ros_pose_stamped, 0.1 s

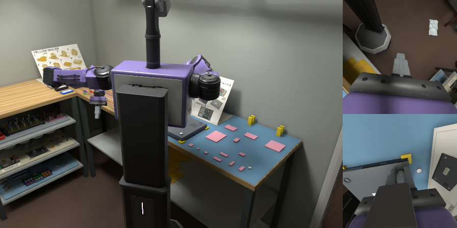R 547 62 54, 0 1 -100, 86 -50 -1, 23. L 250 423 80, -56 -9 -83, -17 99 1, 0. Base. Camera -1069 -350 840, 87 21 -45, 24 -97 1
right_pose: {position: {x: 0.5468, y: 0.0620, z: 0.0544}, orientation: {x: -0.867, y: -0.499, z: 0.000, w: 0.004}}
right_gripper: {position: 0.0225}
left_pose: {position: {x: 0.2504, y: 0.4231, z: 0.0799}, orientation: {x: 0.081, y: -0.952, z: 0.022, w: 0.295}}
left_gripper: {position: 0.0000}
base: {forward: 0.0000, left: 0.0000, turn_left: 0.000}

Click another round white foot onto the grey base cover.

right_pose: {position: {x: 0.5469, y: 0.0622, z: 0.0622}, orientation: {x: -0.867, y: -0.499, z: 0.000, w: 0.004}}
left_pose: {position: {x: 0.2502, y: 0.4230, z: 0.0798}, orientation: {x: 0.082, y: -0.952, z: 0.022, w: 0.295}}
